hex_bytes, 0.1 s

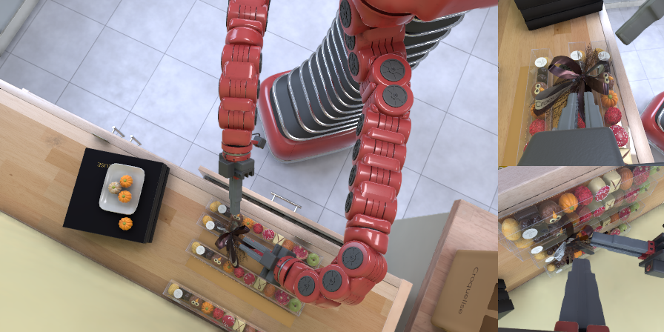R -28 905 77, -4 58 -82, 69 -58 -44, 0. L 0 950 -8, -61 70 37, 49 -4 87, 8. Camera 1029, 1 98 20, 100 -1 0

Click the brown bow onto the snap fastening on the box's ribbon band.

800801800800800800FFF8017F47F97F081681EFFF
